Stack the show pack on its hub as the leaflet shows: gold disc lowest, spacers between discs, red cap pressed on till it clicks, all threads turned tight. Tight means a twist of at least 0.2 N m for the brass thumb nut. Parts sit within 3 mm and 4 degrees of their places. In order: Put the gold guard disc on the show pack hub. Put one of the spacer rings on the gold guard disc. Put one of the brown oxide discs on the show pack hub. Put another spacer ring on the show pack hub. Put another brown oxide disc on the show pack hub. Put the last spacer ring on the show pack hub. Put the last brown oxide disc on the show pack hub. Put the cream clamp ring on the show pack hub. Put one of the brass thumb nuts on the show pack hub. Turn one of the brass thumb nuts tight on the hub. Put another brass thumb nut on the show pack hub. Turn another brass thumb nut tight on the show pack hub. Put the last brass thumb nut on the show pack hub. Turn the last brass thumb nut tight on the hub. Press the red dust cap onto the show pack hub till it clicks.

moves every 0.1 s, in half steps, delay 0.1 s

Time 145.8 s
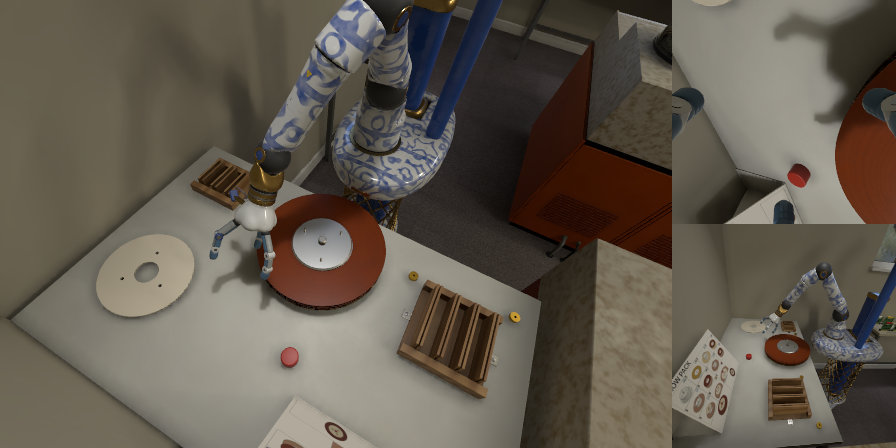C556 R455669339477584451592536518124t500430647i560535647m440535647e516555390

R396528525509478498500
R397526524516476497500
R402520520522478495500
R408514518526480494500
R422508516529482494500
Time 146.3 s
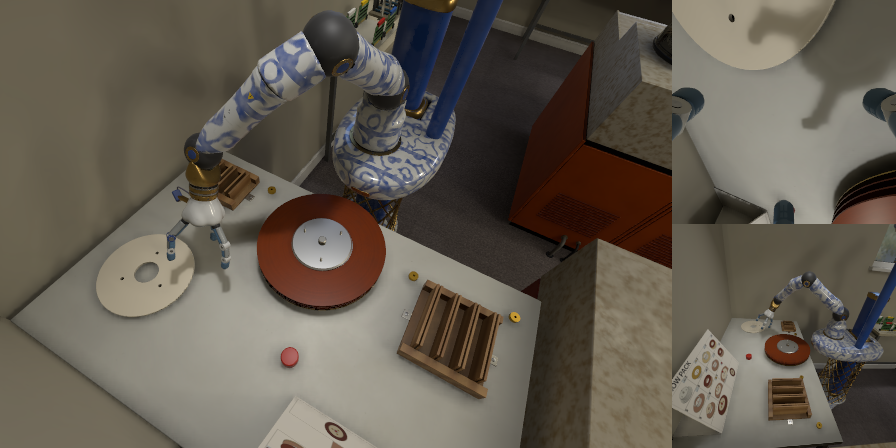C556 R428675345491591460587527542124t500430647i560535647m440535647e498573384

R433500514532486494500
R441494511534488497500
R445492512534488497500
R452496512531488497500
R460508515527488498500
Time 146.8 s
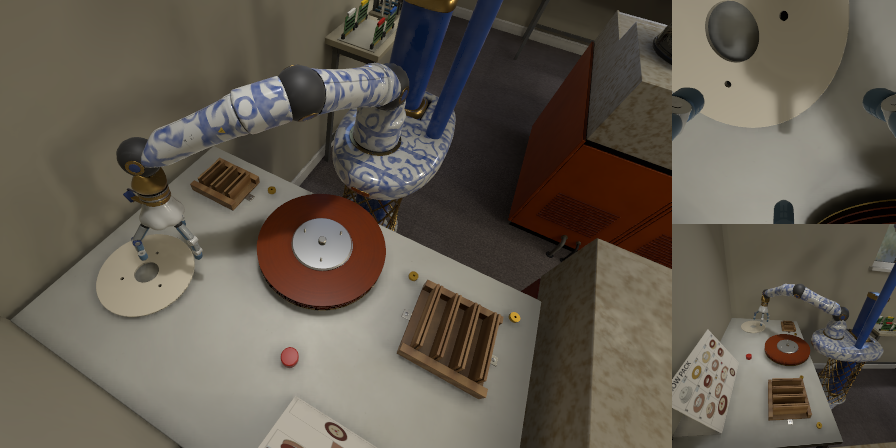C556 R412675350499599489581507558124t500430647i560535647m440535647e486595382

R476528509517492499500
R490544503
R497538500501498502500
R500524497
R500510497
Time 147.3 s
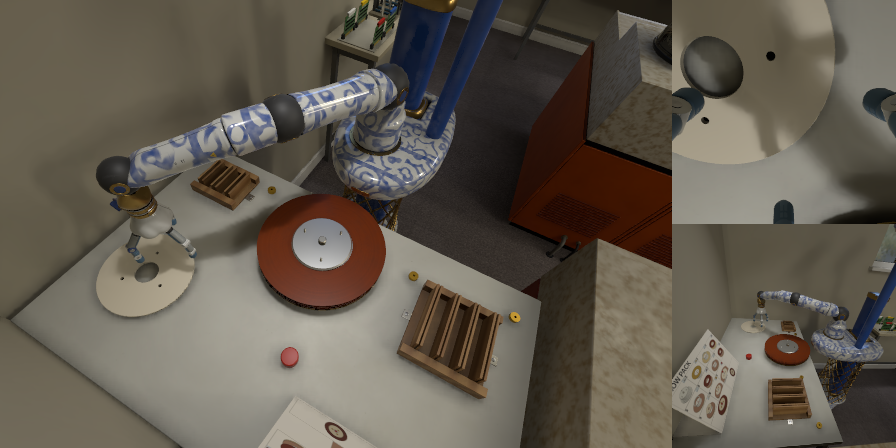C556 R408683352500600501578499563124t500430647i560535647m440535647e481606384

hold
hold
hold
hold
R501508502t500503500i498499500m502499500
R501518502t500505500i497498500m503498500
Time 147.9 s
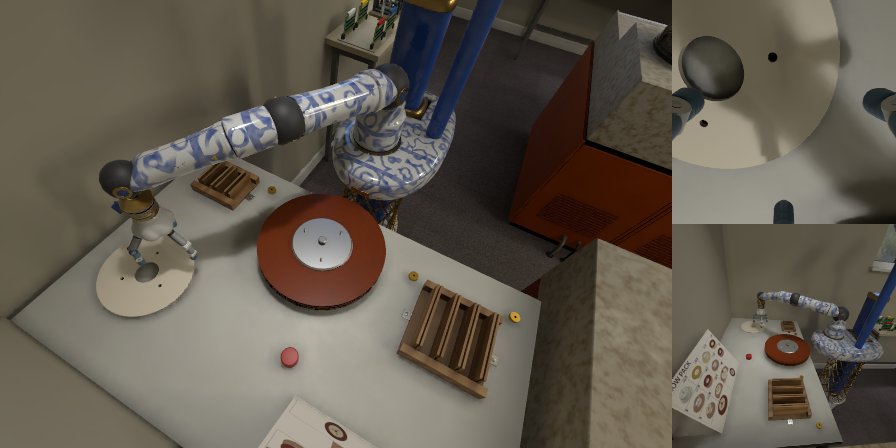C556 R408685352500600500578500563123t500430647i560535647m440534647e481606384

R501536504t500511501i489493502m511494502
R501548504t500501500i499499500m501500500
R501550504t500505501i492495501m508495501
R501546504t500496499i504503499m496502499
R500534503m496502499
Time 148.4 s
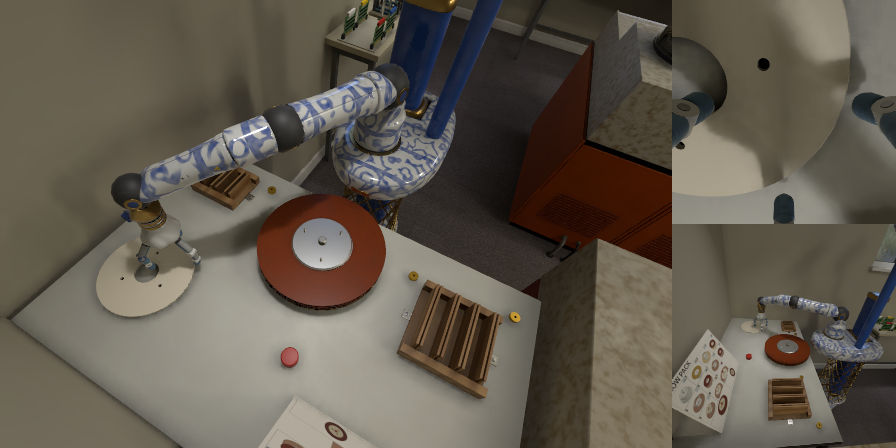C556 R408696353500600500578500563107t500437648i553530648m447530648e480612384

R500524500
R499512498t500498500
hold
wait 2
Rt500505500i499499500m502499500
Rt500507500i497498500m504498500
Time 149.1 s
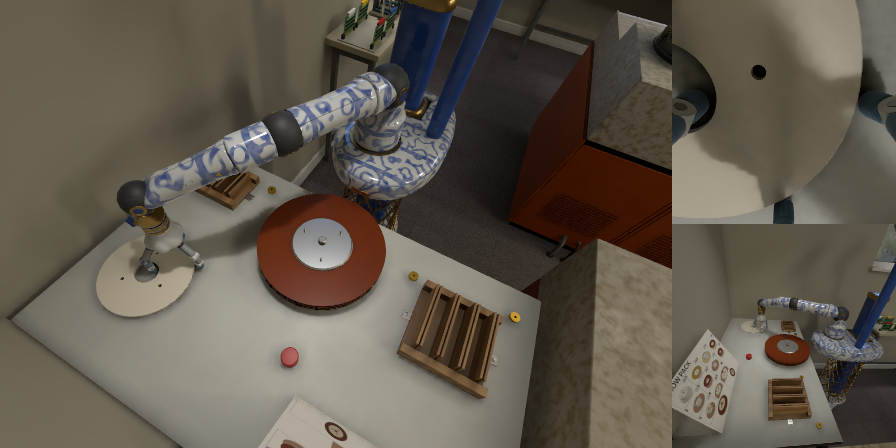C556 R408699353500600501578500563117t500434647i557534647m442533647e480615384

hold
Rt500502500i496497500m504498500
Rt500501500i496497500m505498500
Rt500496500i496497500m505497500
Ri496497500m505497500
Ri495497500m505497500
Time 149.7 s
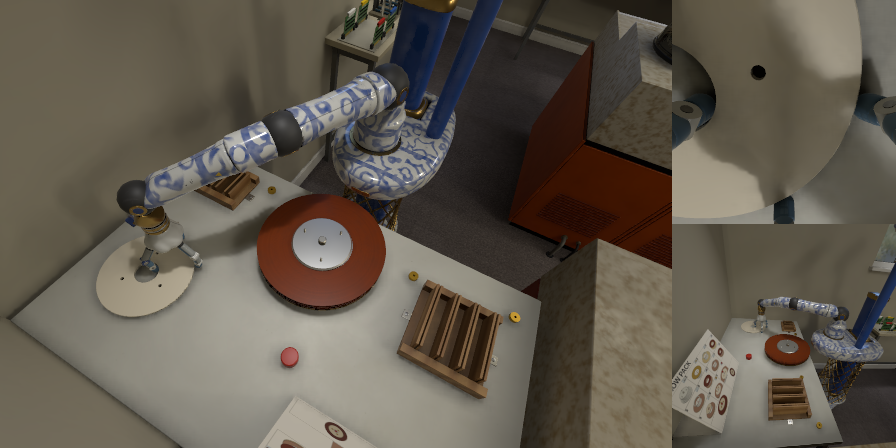C556 R408699353500600500578500563107t500435647i553530646m449529646e480615385

Ri495497500m505497500
Ri499500500m505497500
Rm501499501
Rt500510500i490495500m509495500
Rt500520500i477487499m521488498
Rt500529498i466480494m534480493
Rt500530497i464478492m535479491
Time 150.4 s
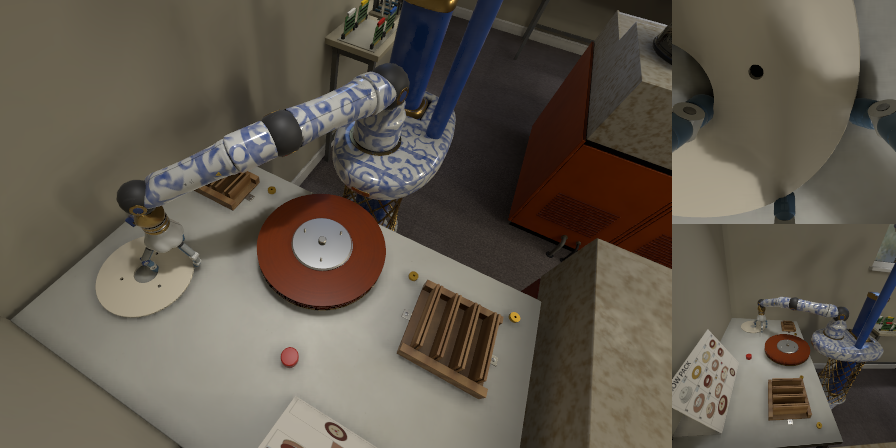C556 R408699353500600500578500563095t500439647i546529646m456527647e480615385

Rt500531496i469479492m531479491
Ri481479495m523477492
Rt500532497i484478495m521475492
Ri485477495m521474492
R500500500m520473492
R500496500
R500490500t500532497i486477495m519473492
R500478500
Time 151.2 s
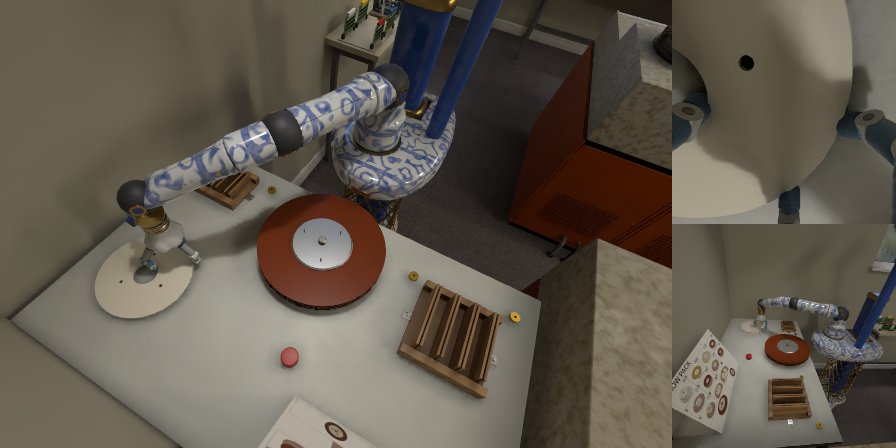C556 R408699353500600501578499563087t500437646i537526646m463527646e480614384

R500470500i487477495m517473492
R499472498
R499478498i488478495m516473492
Rm515473493
R500494500i489478496m514472493
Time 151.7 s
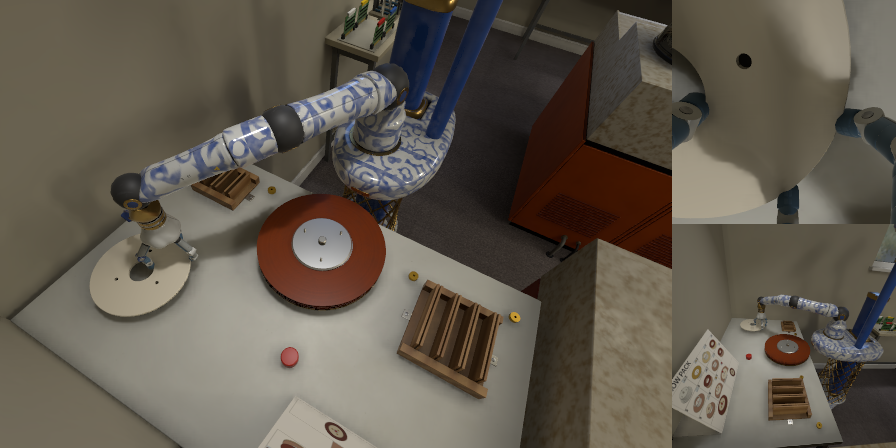C556 R408693353500600501578499563087t500435646i538525646m463526646e480611384

hold
R499496498497500503500i490478496m513472493
hold
Ri492478496m513472493
hold
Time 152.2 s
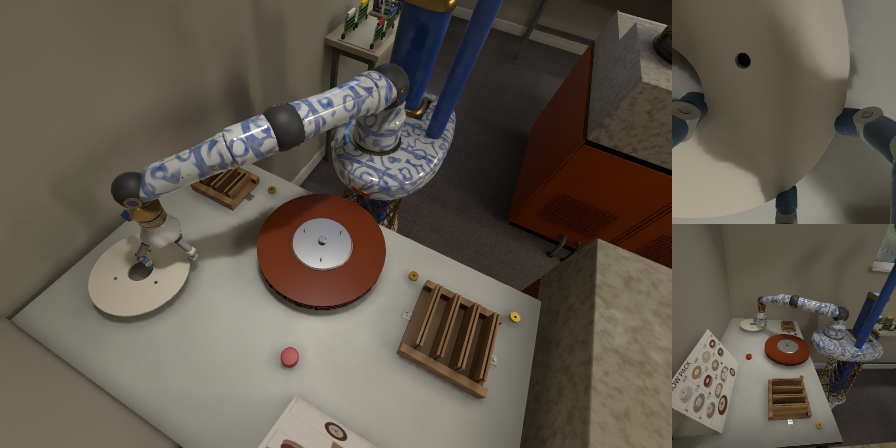C556 R408693353500600500578500563088t500434646i538524646m462524646e481610384

R498498501i493477496
Rm512474494
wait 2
R497490500
R497478500498502501500
R503462500500506503500
R510450499500510503500
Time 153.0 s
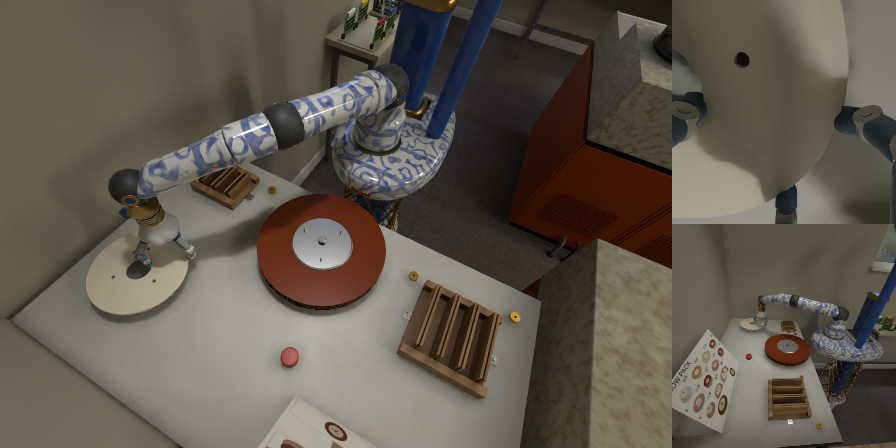C556 R408689353500600500579500561088t500434646i539523646m462524646e482607383

R529444494501518504500
R550444492501526504500
R578452490503530503500
R596464490504530502500
R606474492504530499500
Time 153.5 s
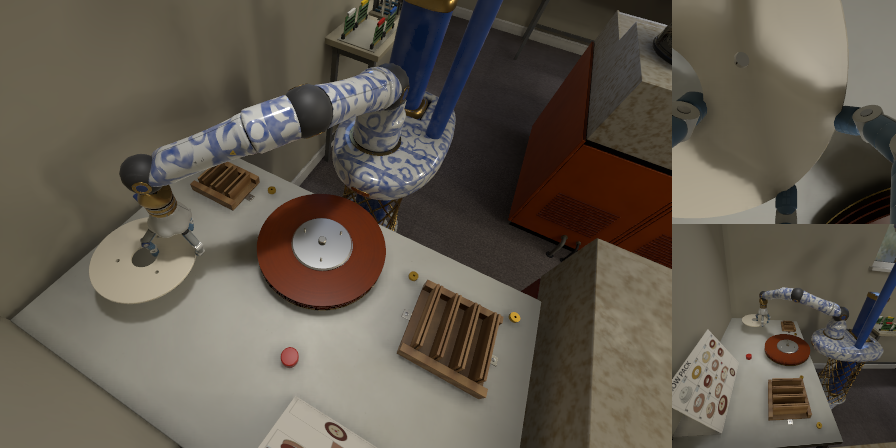C556 R424677351498600502591501542088t500434646i539523646m462524646e499590374

R609478492504528499500
R607482494503526500500
R610484494503524500500
R611484495503524500500
R608486498503524500500
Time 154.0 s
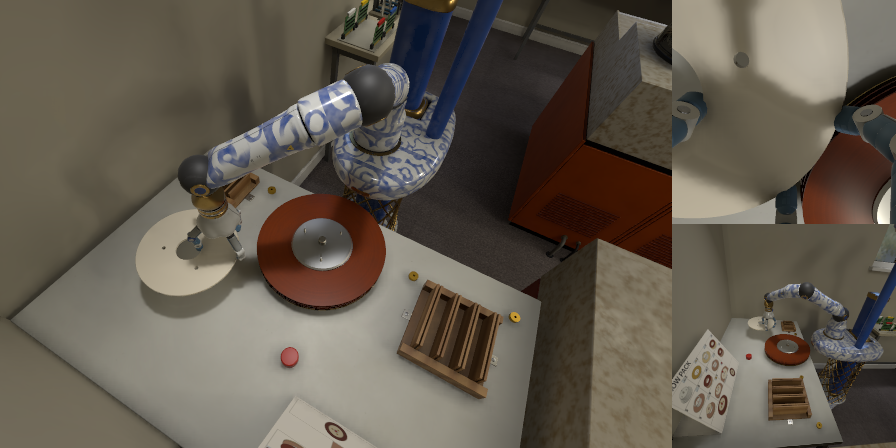C556 R452673350499600504598500518088t500434646i539523646m462524646e524576369

R609488499502522499500
R608488501500522500500
R609490502501522502500i493477495m513474493
R610492504501522502500
R610496504500522500500
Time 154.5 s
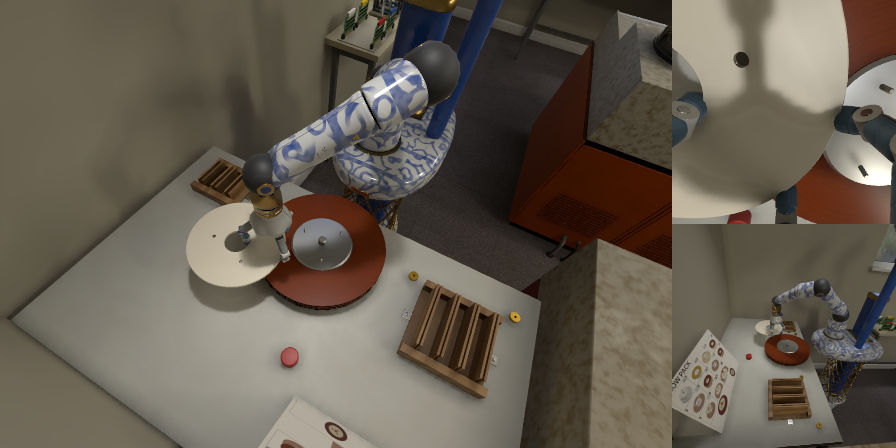C556 R481670350499600504600501497088t500434646i539523646m463524646e548567372

R609496505500522500500
R607498506500522500500
R609500508498520501500
R604500509498520501500
R600502510498520501500
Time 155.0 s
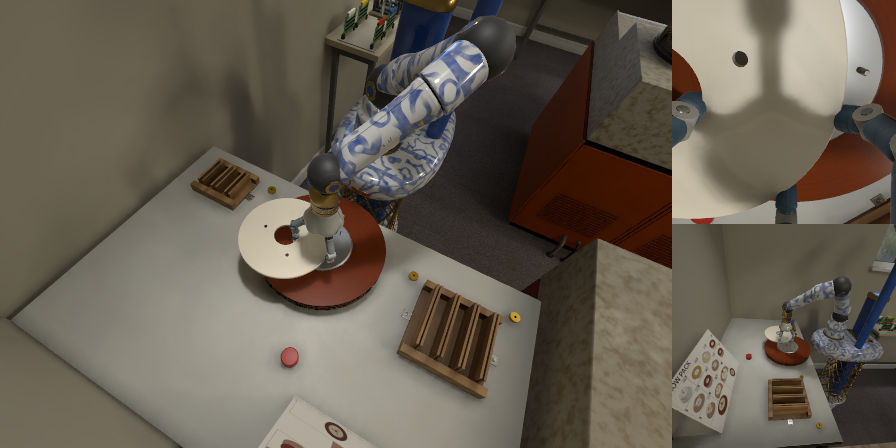C556 R510670352500600502597500477088t500434646i539522646m463524646e569560383

R586502509498516501500
R572506508500512500500
R544518505500508500500
R523530502500504500500
R508528501
